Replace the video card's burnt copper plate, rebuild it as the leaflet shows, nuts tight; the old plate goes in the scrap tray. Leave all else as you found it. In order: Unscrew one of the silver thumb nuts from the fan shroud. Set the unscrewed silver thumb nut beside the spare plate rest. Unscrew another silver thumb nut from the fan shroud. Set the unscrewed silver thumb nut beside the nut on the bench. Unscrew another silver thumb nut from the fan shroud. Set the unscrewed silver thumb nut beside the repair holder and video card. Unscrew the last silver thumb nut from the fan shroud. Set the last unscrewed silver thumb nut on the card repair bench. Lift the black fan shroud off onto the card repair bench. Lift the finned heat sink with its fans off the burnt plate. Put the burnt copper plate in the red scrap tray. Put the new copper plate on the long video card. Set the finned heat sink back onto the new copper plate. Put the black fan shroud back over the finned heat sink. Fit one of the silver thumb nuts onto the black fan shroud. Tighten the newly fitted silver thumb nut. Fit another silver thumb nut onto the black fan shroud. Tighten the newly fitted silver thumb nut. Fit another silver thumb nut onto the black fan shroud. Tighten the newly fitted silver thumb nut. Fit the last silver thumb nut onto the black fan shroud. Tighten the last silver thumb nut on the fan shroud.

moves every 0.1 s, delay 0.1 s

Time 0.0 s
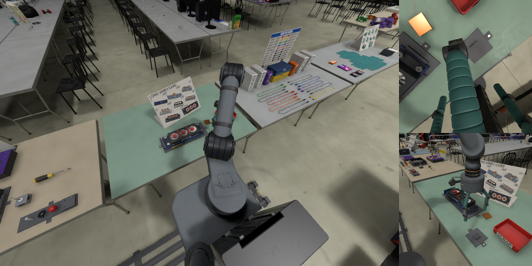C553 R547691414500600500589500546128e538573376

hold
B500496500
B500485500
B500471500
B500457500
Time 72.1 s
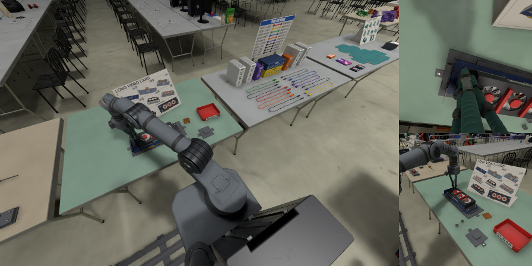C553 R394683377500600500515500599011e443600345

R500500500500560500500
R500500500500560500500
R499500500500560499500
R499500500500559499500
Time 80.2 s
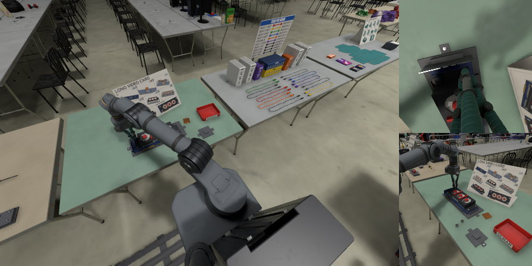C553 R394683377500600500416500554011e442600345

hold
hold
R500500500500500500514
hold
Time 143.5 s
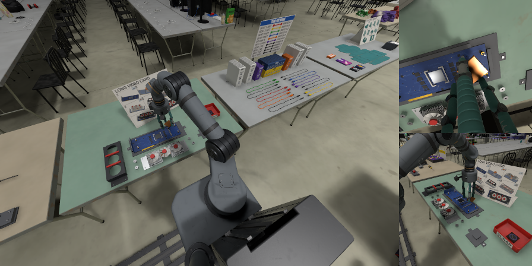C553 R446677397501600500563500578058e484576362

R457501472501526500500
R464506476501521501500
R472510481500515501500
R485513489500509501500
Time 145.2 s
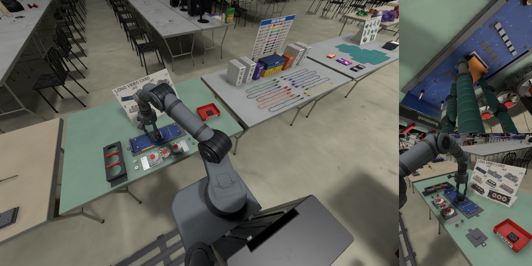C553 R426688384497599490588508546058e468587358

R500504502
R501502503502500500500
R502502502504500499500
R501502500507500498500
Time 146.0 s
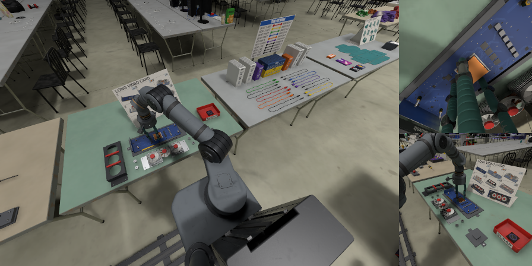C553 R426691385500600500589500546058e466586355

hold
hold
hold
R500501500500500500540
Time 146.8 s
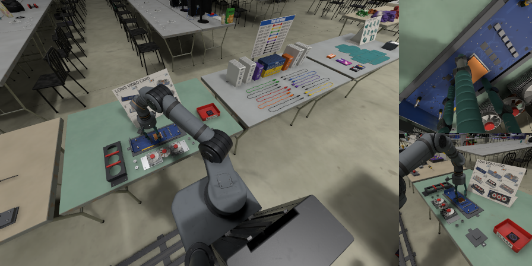C553 R426691384500600500589500546079e466586355

R499499500500500500537
R500493500
R501485498
R503479488
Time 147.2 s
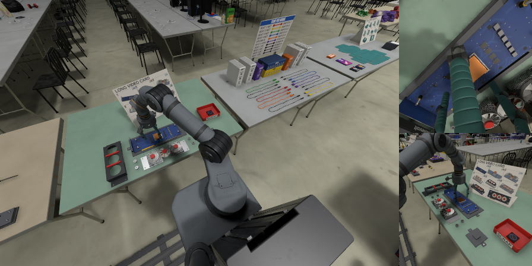C553 R426689384500600500589500546115e467585355

R505479476e509481486
R508486462
R511495453
R511499448499500499500
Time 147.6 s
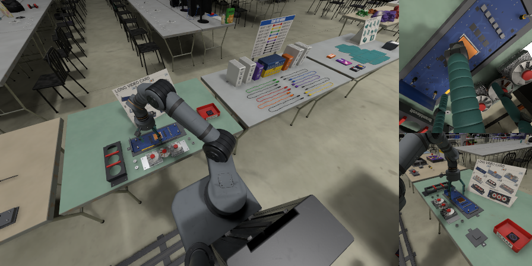C553 R429682372499600501589500546120e470576349

R511500448
R510500454
R509501461
R506504473
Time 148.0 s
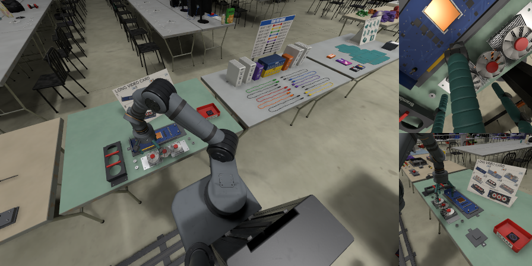C553 R433682351500600501589500546120e473568337

R503507484
R502506493
hold
R500500500
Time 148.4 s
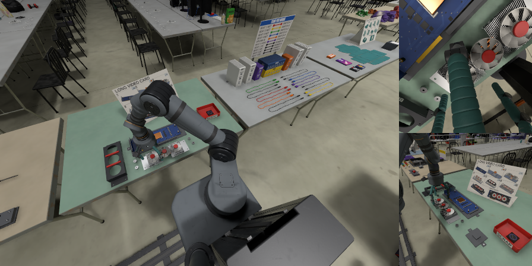C553 R435684345500600500589500546121e473568333

hold
R499501500
R500505499
R500510499
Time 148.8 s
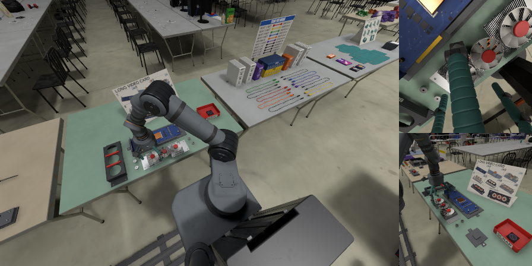C553 R434684345500600500589500546120e473568333

R500516500
R499518500
R500517500
R500514500
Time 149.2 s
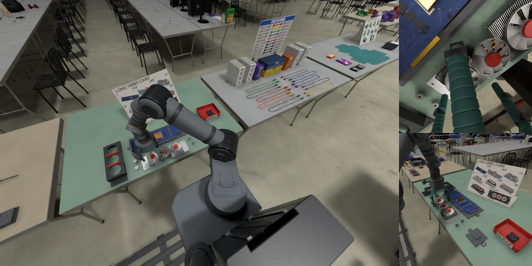C553 R434691345500600500589500546121e471572334

R500511500
R500508500
R500505500
hold
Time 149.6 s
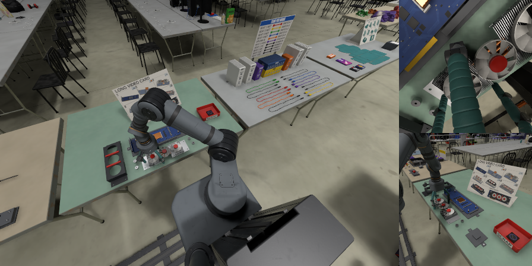C553 R434696345500600500589500546121e469575334

hold
hold
R500500500500500500469
R500501500
hold
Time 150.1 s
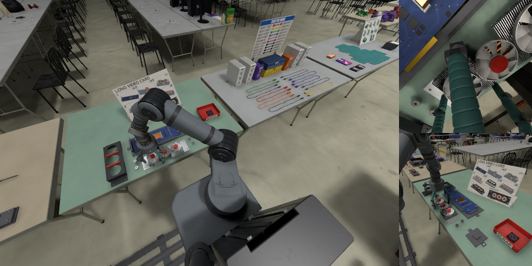C553 R434696345500600500589500546119e469575334

hold
hold
hold
hold
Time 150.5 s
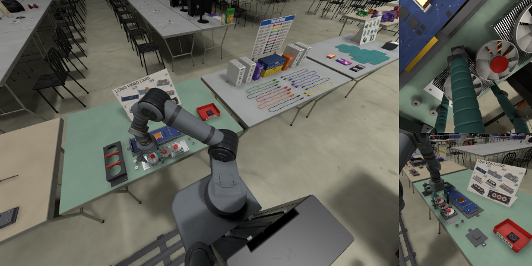C553 R434696345500600500589500546108e469575334

R501500500
R501494500
R500486501
R498475503
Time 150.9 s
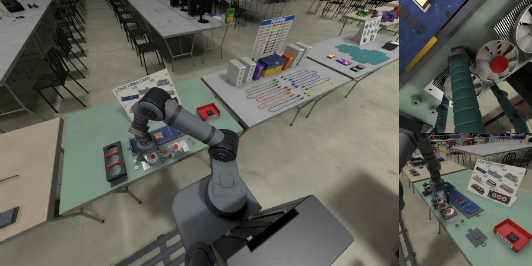C553 R435694344499600499589501546107e469575334

R496467507
R489468518
R482475530
R478485540
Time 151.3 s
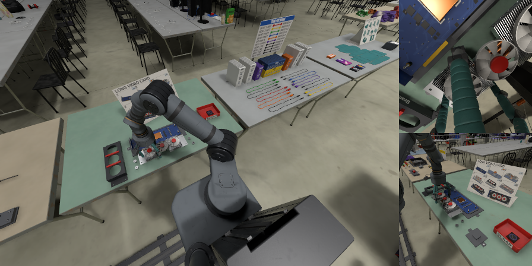C553 R431682350500600499589501546107e472569335

R476491544
R476495544
R477498541
R481501535
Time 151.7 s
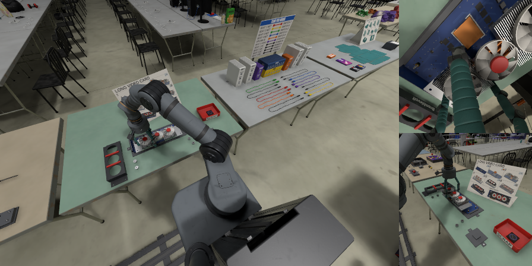C553 R421680369500600498589501546107e466574344

R485503528
R491506516
R496508506
R500505501
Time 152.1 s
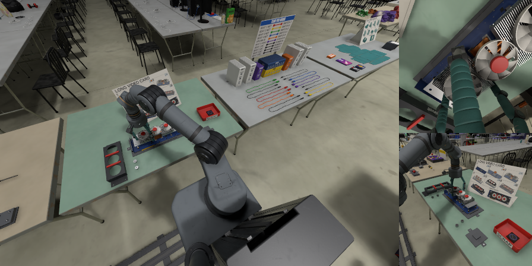C553 R416683378500600499589501546107e461583350

hold
hold
hold
R501498499501500498500
hold
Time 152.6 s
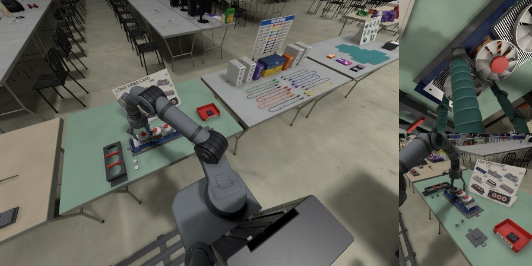C553 R416684379499600499589501546107e461584350

R500500499501500498500
R500502499501499497500
R500504499
R500504500
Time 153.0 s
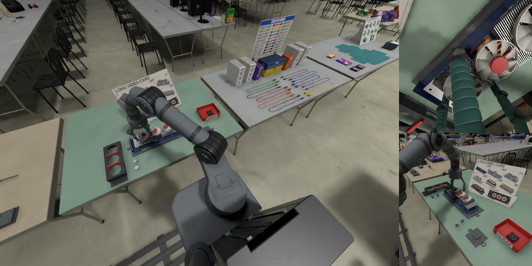C553 R416685379501600499589499546107e459585350

R501502500
R502501500501499498500
R501501499501500498500
R501502498501502498500
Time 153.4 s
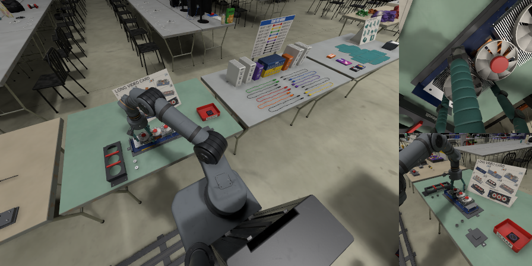C553 R415686379500600500588500547107e459586350

R500504498500502500500
R501506499
R501506500500499500500
R500503500501499498500
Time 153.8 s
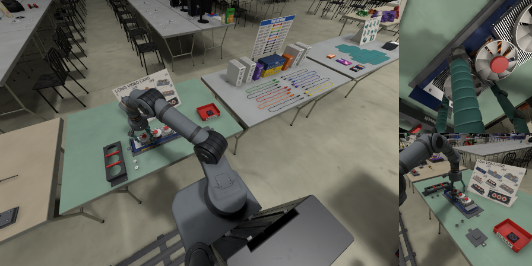C553 R415689378500600500589500546107e459587351

R500500500
hold
R501500500
hold
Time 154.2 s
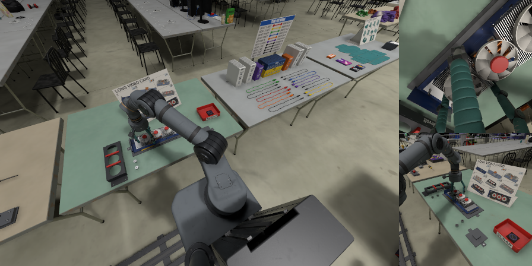C553 R415690379500600500589500546107e459588351

R501502500500500499521
hold
hold
R500500499
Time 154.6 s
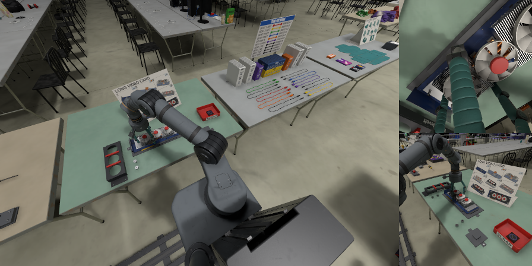C553 R415691379500600500589500546115e459589351

hold
hold
R501499500
R500492500
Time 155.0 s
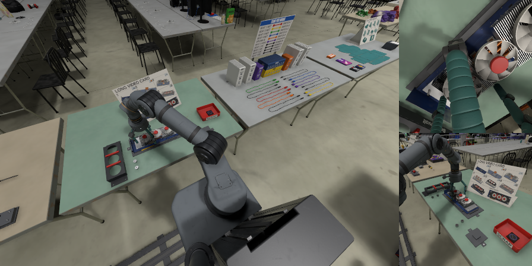C553 R415691379501600500589499546128e458589351

R500483500
R500472499500498500500
R497466496500496500500e505483494
R487472482500487499500e497488486
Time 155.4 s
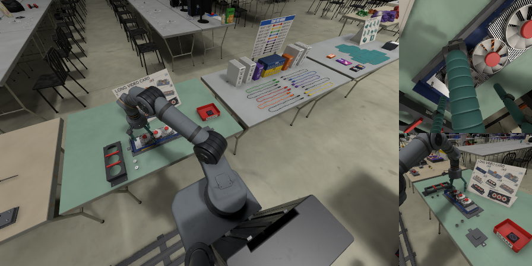C553 R415682378500600500588499548128e459584350

R477483467500477499500
R470493457500469500500
R469498455500465500500
R470500456499463500500
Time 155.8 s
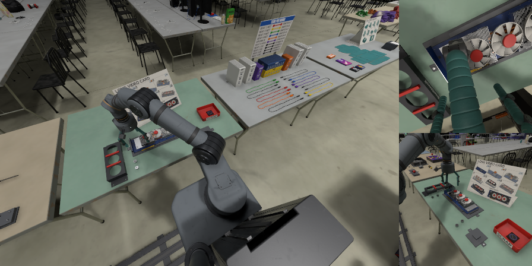C553 R406675364500600501565499576128e456580342

R469501456499461500500
R469501456499461500500
R469500456500461501500
R471502457500463501500
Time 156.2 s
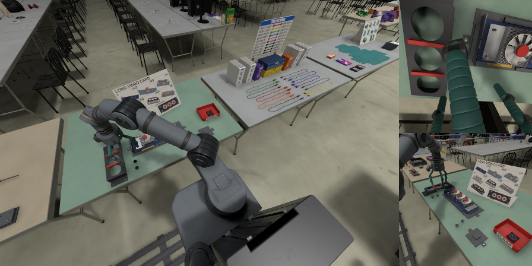C553 R392675345500600500511500599128e446582330

R472506459499466500500
R475512465499472500500
R481518473500479500500
R489518484500486501500
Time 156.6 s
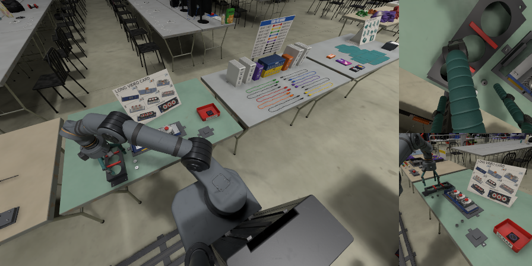C553 R381679328501600500465500594128e437587319

R495515493500491501500
R498509498
hold
hold
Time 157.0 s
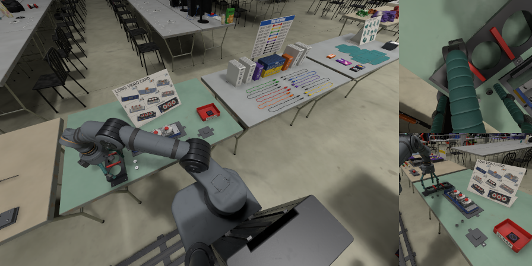C553 R378685325500600500454500589128e433592316

hold
R501506500
R501512500
R500515500
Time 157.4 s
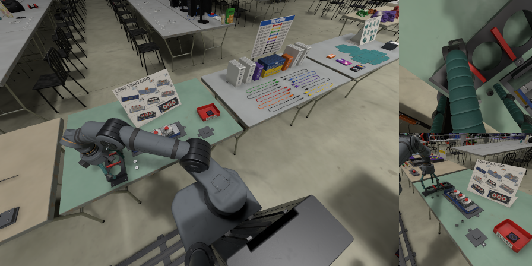C553 R379686325500600500454500589128e433592316

R499515500
R500512500
R500509500
R500505500
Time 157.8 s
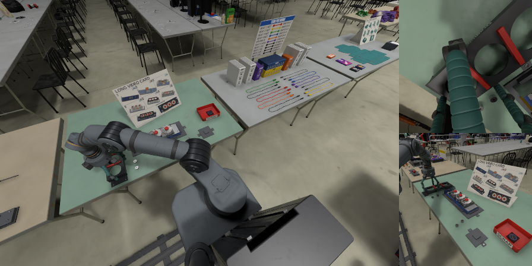C553 R379692325500600500454500589128e432596316

hold
hold
hold
R500500500500500500472
R500501500
